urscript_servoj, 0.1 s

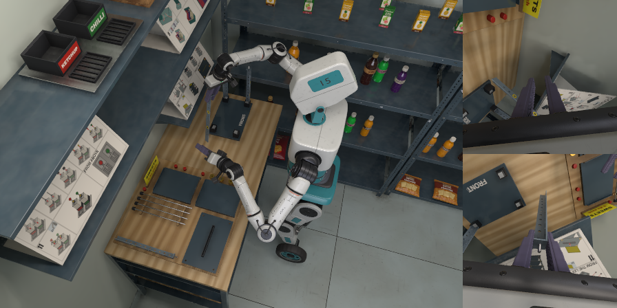R joints 117 13 -91 64 -80 91 -96, 585 -47 340, 31 8 -95, 48 85 23, 24. L joints 20 47 -10 129 -131 53 138, 554 185 246, 83 -48 -29, 50 39 78, 22. Torso joints 391. Base. Camera 89 1102 1727, 18 -52 -83, -95 -31 -1
servoj([2.0474, 0.2212, -1.5861, 1.1205, -1.3922, 1.5939, -1.6766]) # right
rq_move(207) # right
servoj([0.3493, 0.8150, -0.1815, 2.2463, -2.2894, 0.9254, 2.4111]) # left
rq_move(211) # left
set_torso([0.391])
set_base([0.000, 0.000, 0.0000])

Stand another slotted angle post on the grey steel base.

servoj([2.0498, 0.2364, -1.5833, 1.1151, -1.4079, 1.6079, -1.8493]) # right
rq_move(254) # right
servoj([0.3483, 0.8154, -0.1807, 2.2473, -2.2895, 0.9253, 2.4115]) # left
set_base([0.000, 0.000, 0.0001])
